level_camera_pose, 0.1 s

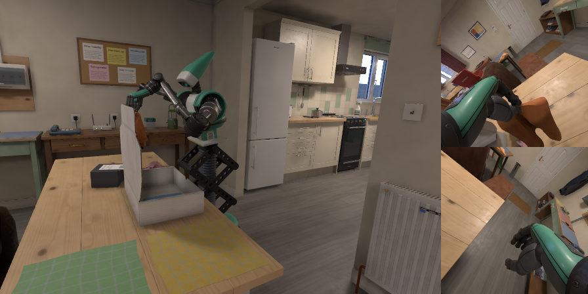R -617 164 1711, 1 100 1, -88 1 -47, 34, tips 15 22 125, 21 71 125, 4 71 125, -12 71 122, -27 73 110. L -451 103 1265, -18 98 -9, 87 20 46, 0, tips 15 -37 125, 22 -49 125, 8 -50 126, -12 -47 122, -27 -49 109. Base. Camera 1205, 1 21 98, 100 -3 0
R346541678501600501412501453034t500500500i500500500m500500500r500500500l500500500 L387526566482598491587520546000t500500500i500500500m500500500r500500500l500500500 B500500500

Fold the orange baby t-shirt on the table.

R346541678501600501412501453033t500499499i500501500 Lt506462479i497521490m496512493 B499504500
